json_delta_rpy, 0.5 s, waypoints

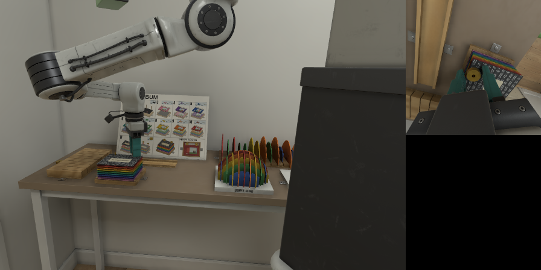R 694 77 62, 0 0 -100, -100 6 0, 34. Base. Camera -209 325 372, 83 -50 -25, -51 -86 4

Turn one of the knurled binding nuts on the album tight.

{"arm": {"position": {"x": 0.0, "y": -1.0, "z": -0.1}, "rotation": {"roll": -0.1, "pitch": 0.1, "yaw": 64.0}}}
